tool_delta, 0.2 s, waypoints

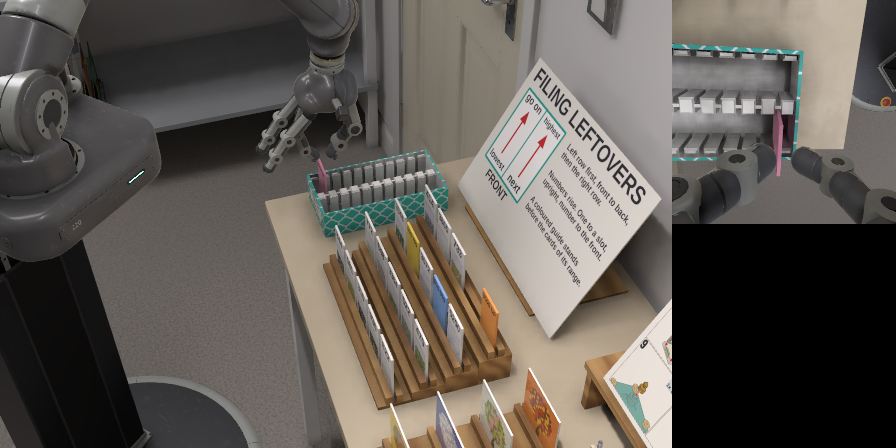R -75 1020 1351, -10 99 -3, -96 -10 -27, 11, tips 0 -18 176, 30 107 170, 0 16 178, -30 107 170. Base. Camera 1946, -3 67 75, 100 5 0

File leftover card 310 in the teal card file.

R541504481500500500502t500500500i500513490m500501500r500513490 B500500500
